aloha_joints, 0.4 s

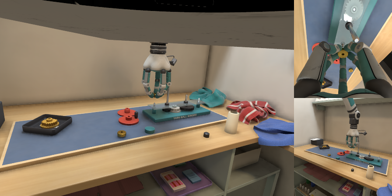R joints -8 55 84 0 41 -158, 660 90 112, 0 0 -100, -97 24 0, 20, tips 0 -18 146, 17 -6 146, 10 14 146, -11 15 146, -17 -6 146. Torso joints 861. Camera -28 181 289, 96 -8 -27, -7 -100 5
[-0.147, 0.967, 1.466, 0.004, 0.711, -2.756, 0.13, 0.000, -0.018, 0.146, 0.017, -0.006, 0.146, 0.010, 0.014, 0.146, -0.011, 0.015, 0.146, -0.017, -0.006, 0.146, 0.861]

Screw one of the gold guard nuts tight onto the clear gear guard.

[-0.147, 0.999, 1.457, 0.003, 0.681, -2.753, 0.03, 0.000, -0.006, 0.139, 0.000, 0.001, 0.136, 0.000, 0.000, 0.136, 0.000, -0.001, 0.135, 0.001, -0.001, 0.136, 0.861]
